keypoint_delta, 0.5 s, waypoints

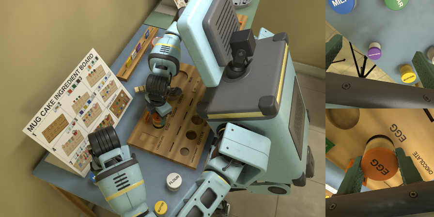R -25 868 573, 0 100 0, 61 0 -79, 48. L -160 798 316, 0 100 0, 97 0 23, 110. Base. Camera 941, -1 81 58, 100 1 0

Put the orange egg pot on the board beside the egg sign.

R500511500506499492494499508 L500500500 B500500500
